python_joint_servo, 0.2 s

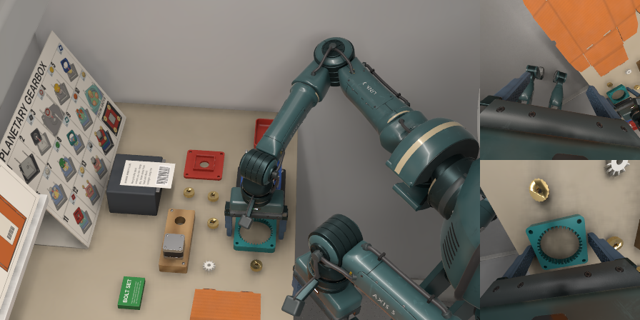R joints 67 99 -85 124 -97 74 -28, 291 -430 13, -1 0 -100, 80 -60 -1, 104. L joints 113 1 -88 79 112 -96 79, 410 -73 246, 0 0 -100, 0 -100 0, 110. Torso joints 318. Base. Camera 877 372 1268, -39 -58 -72, -84 54 2
right.servo_j([1.175, 1.723, -1.475, 2.158, -1.686, 1.300, -0.480])
right.gripper.move(0.104)
left.servo_j([1.969, 0.020, -1.542, 1.374, 1.957, -1.681, 1.382])
left.gripper.move(0.110)
torso.move(0.318)
base.move(0.000, 0.000, 0.000)

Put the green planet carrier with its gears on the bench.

right.servo_j([1.196, 1.751, -1.436, 2.171, -1.647, 1.348, -0.501])
